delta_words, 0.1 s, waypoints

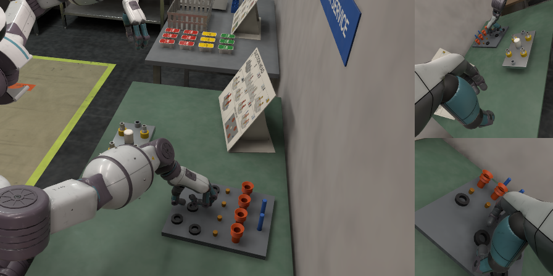R 12 950 921, 0 100 0, 100 0 -2, 29, tips 24 24 133, 25 92 135, 8 55 93. L -256 677 1570, 0 100 0, -62 0 78, 50, tips 21 -23 153, 30 -93 155, 6 -94 154. Base. Camera 981, 4 59 81, 100 -6 0

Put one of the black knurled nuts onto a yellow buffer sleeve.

R down 13 away 1 cw 1 tipright 1 open 1t500500501i500500501m500500500 L near 1 ccw 1 close 1t500500500i500500500m500500500 B500500500
